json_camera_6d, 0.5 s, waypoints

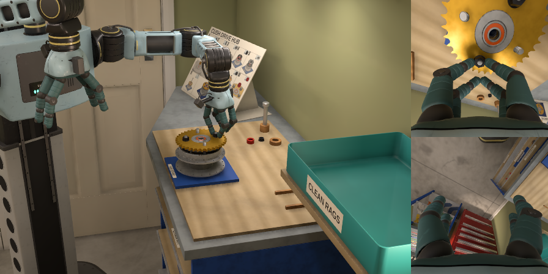R -278 -55 1123, 0 91 41, 72 -28 63, 112, tips 19 -66 131, 19 66 131, -19 66 131, -19 -66 131. L 46 -21 1619, 5 89 45, -65 -31 69, 15, tips 19 16 132, 19 -15 131, -19 -5 129, -19 9 129. Base. Camera 785, 0 -91 -41
{"right": {"position": [-0.278, -0.055, 1.123], "rotation": [-0.693, -0.299, 0.656, 0.721, -0.284, 0.632], "gripper": 0.112, "thumb": [0.019, -0.066, 0.131], "index": [0.019, 0.066, 0.131], "middle": [-0.019, 0.066, 0.131], "ring": [-0.019, -0.066, 0.131]}, "left": {"position": [0.046, -0.021, 1.619], "rotation": [-0.754, 0.332, -0.567, -0.655, -0.314, 0.687], "gripper": 0.015, "thumb": [0.019, 0.016, 0.132], "index": [0.019, -0.015, 0.131], "middle": [-0.019, -0.005, 0.129], "ring": [-0.019, 0.009, 0.129]}, "base": [0.000, 0.000, 0.000]}

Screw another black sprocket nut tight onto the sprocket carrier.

{"right": {"position": [-0.277, -0.054, 1.123], "rotation": [-0.693, -0.300, 0.656, 0.721, -0.284, 0.632], "gripper": 0.112, "thumb": [0.019, -0.066, 0.131], "index": [0.019, 0.066, 0.131], "middle": [-0.019, 0.066, 0.131], "ring": [-0.019, -0.066, 0.131]}, "left": {"position": [0.026, -0.023, 1.623], "rotation": [0.340, 0.451, -0.825, -0.940, 0.142, -0.310], "gripper": 0.025, "thumb": [0.019, 0.021, 0.131], "index": [0.019, -0.020, 0.131], "middle": [-0.019, -0.019, 0.131], "ring": [-0.019, 0.019, 0.131]}, "base": [0.000, 0.000, 0.000]}
